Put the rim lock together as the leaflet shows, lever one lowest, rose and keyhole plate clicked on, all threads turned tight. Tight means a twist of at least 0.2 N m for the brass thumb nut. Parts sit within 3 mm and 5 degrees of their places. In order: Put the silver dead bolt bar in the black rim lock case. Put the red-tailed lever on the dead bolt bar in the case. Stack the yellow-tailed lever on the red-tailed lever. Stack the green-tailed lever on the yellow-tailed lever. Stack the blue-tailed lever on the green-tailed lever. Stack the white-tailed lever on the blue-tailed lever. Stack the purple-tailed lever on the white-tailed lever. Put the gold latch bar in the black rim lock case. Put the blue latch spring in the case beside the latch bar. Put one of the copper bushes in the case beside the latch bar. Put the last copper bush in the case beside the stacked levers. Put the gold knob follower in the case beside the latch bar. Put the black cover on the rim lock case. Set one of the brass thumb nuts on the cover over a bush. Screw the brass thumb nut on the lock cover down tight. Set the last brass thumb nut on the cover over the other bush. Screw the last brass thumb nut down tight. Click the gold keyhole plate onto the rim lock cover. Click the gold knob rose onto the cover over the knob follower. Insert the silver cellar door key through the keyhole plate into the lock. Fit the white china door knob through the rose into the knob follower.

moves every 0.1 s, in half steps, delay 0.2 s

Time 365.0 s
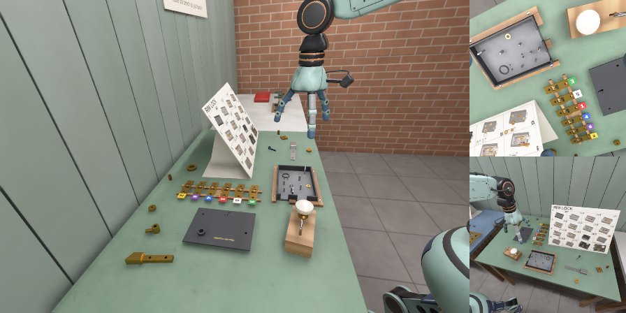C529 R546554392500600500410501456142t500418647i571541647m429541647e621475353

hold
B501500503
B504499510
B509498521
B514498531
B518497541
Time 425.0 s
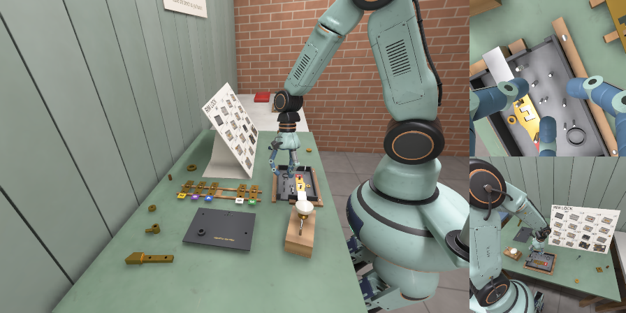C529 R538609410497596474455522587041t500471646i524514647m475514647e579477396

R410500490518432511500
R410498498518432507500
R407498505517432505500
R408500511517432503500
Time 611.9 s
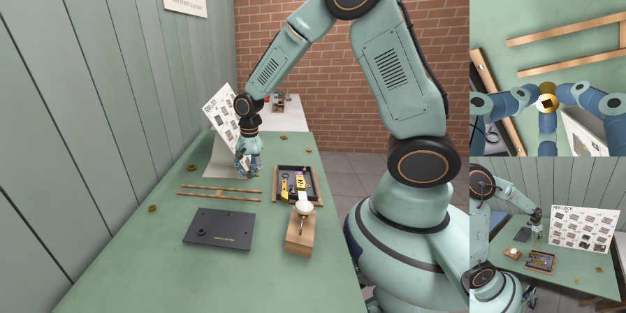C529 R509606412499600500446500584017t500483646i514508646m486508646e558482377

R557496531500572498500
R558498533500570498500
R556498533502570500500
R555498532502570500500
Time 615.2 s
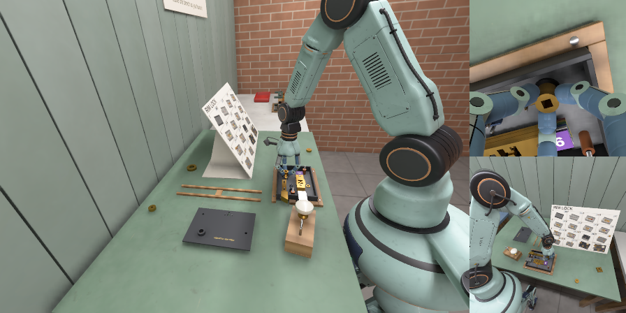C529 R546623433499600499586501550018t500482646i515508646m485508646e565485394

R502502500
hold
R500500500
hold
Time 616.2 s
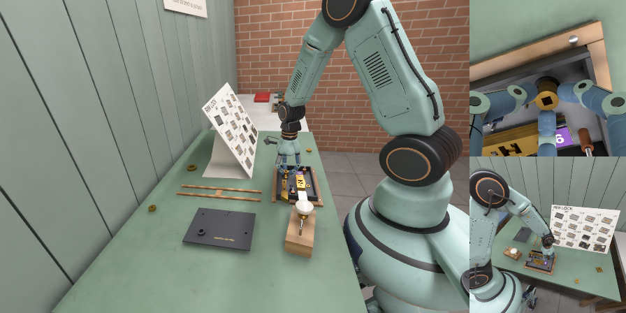C529 R546621433499600499586501550023t500480646i517510646m483509646e566485393

R481444477497476496500
R468462462499462494500
R454482446496448493500
R446492436494436491500
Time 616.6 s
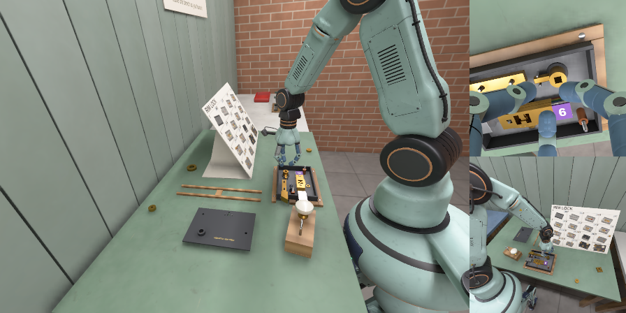C529 R543609429501600498579500561026t500479646i518511646m482510647e570479384

R443496430492430491500
R442496428493428493500
R442496428491428494500
R442496426488428492500
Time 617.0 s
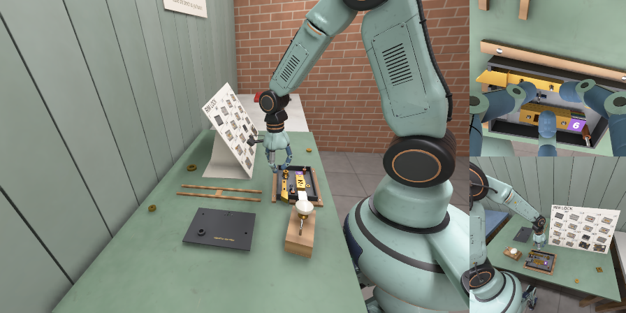C529 R532607415509600497541499591026t500479646i518511646m482510647e567478378

R440496429486428493500
R443496430484430493500
R442496428484430493500
R442496428482430493500
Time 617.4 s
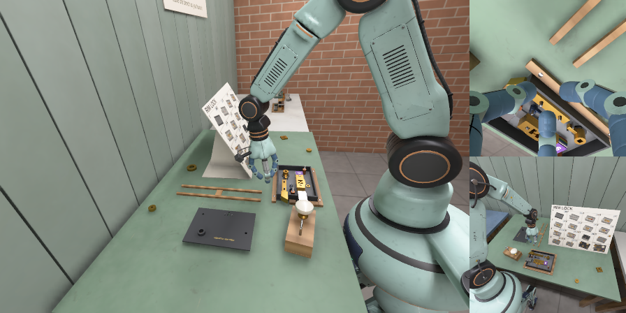C529 R519606400517598496488506599026t500479646i518511646m482510647e561480373

R440496429480430494500
R442498428480432494500
R442498428478432494500
R442498428476432495500
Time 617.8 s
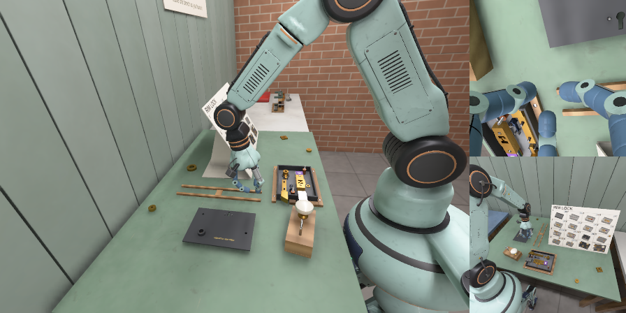C529 R507604384525597495440519578026t500479646i518511646m482510647e553484369

R448500435477438497500
R454508444479446498500
R465526460485460497500
R478542474491476498500
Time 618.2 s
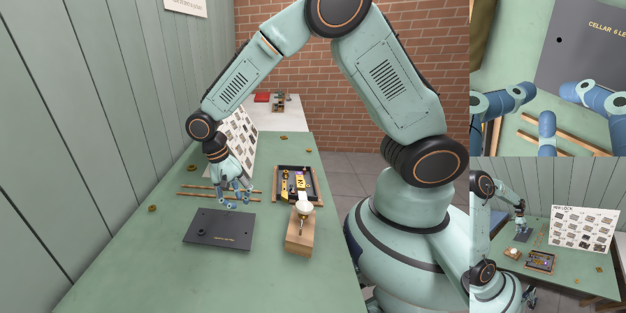C529 R495604369531595494413532537026t500479646i518511646m482510647e543489364

R491544487
R497534496498498500500
R500518500498500502500
hold
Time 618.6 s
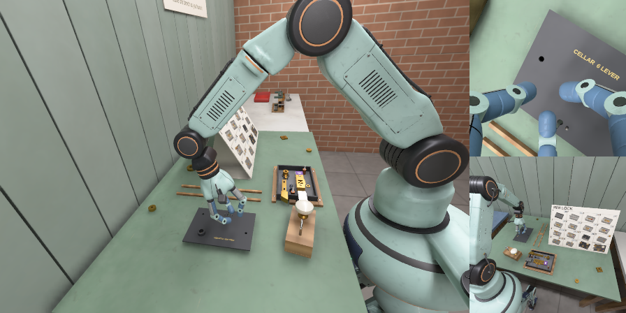C529 R491613364534594493409535521026t500479646i518511646m482510647e535497363

hold
Rt500499501i501500501
Rt500486504i512507504m489507504
Rt500457504i538522504m462522504
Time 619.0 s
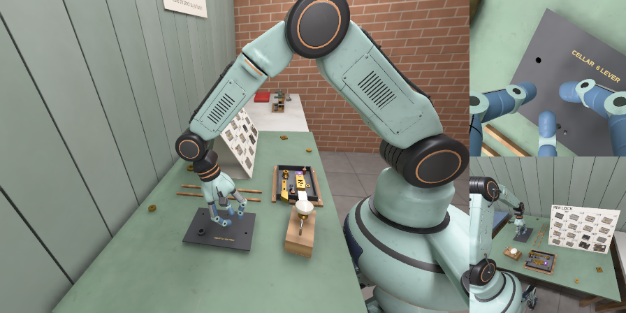C529 R491614364533594493408534520026t500479646i518511646m482510647e535497363

Rt500432491i555532495m438536492
Rt500434480i558533483m441534481
Rt500457479i544525477m458524477
Rt500479486i524514483
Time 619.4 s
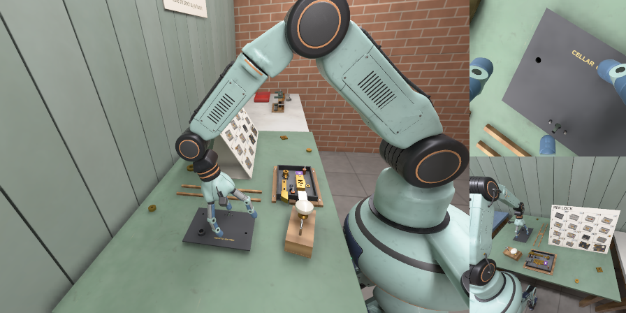C529 R491614364533594493408534520134t500422646i562536649m434538648e535497363

hold
hold
Rt500499498
Rt500500499
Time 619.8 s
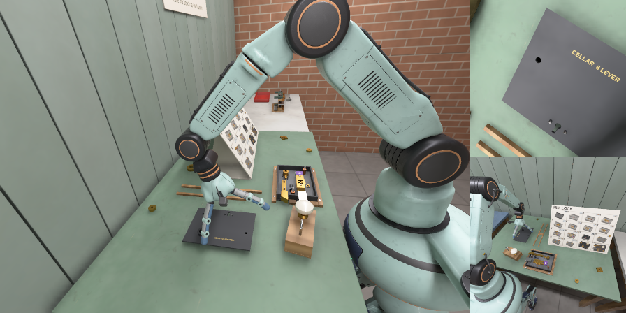C529 R491614364533594493408534520142t500391628i595555629m405555629e535497363

R500502500t500506504i495497504m506497504
R502510500t500512510i489493508m512494508
R504520499500498500500t500511509m511494508
R506524499t500506505i492495506m504498503
R504526499t500504503i496498503m504498503
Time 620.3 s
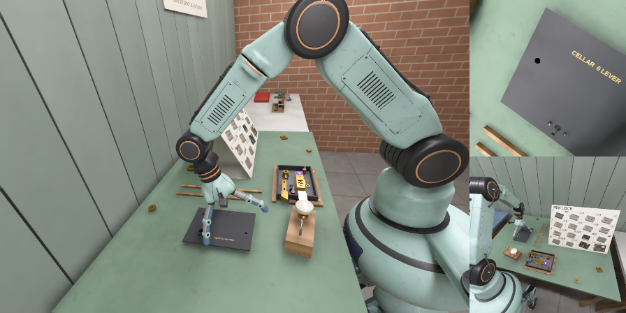C529 R491615364533594493408534520142t500399634i588551635m413551634e534497363

R502526502i495497503m504497503
R500524502t500505503i495497504m505497504
R500522500t500506503m504497503
R500518500t500505503i497498503m504498503
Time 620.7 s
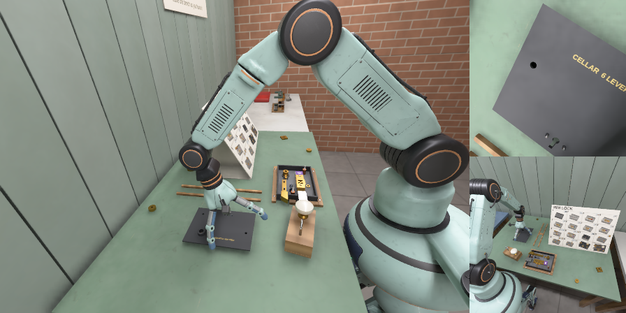C529 R492621364534594493408534520142t500405639i580546640m419547639e531500363

R500512500t500503502i499500500m504498503
R500504500t500502502m503498503
Rt500502502m504498503
Rt500503502i500501500m500500499
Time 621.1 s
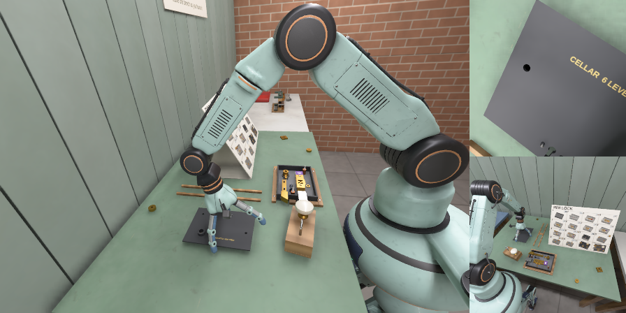C529 R492624364533594493408534519142t500411642i580545641m422545642e530502363

Rt500504502m500500499
Rt500504502i500501500
Rm499501500
Rt500502501m499501499
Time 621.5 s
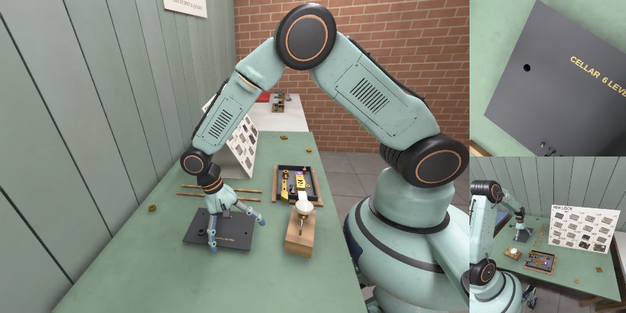C529 R492624364533594493408534520142t500415645i581546640m422545642e530502363

hold
Rt500501501
Rt500490494i501501499m497501498
R500498498
R499498496t500503502i495497504m503498503
Rt500506504i495497504m503498503
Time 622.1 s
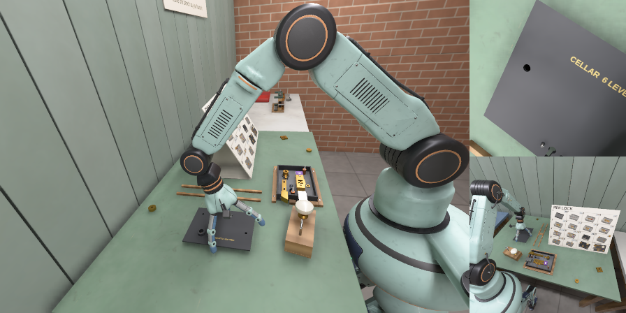C529 R492624364533594493408534520142t500409641i581547640m420546640e530502363

Rt500506504i494497504m504498503
R500502500t500503502i498499501m501500500
Rt500502501
Rt500502501
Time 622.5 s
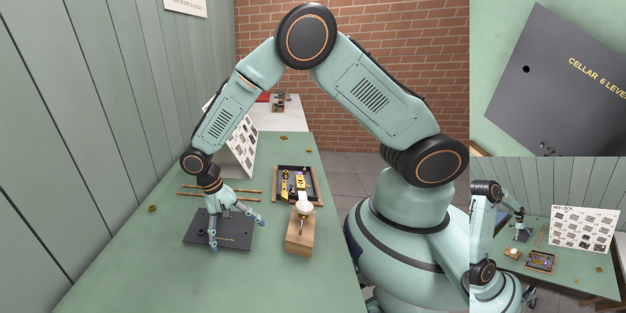C529 R492624364533594493408534520142t500416646i578544643m421545642e530502363

Rt500502500
Rt500502500
Rm500501500
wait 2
Rt500496498i498499501m501499501
Rt500499499i493497503m506497503
Rt500502500i490495504m509495504
Rt500503501
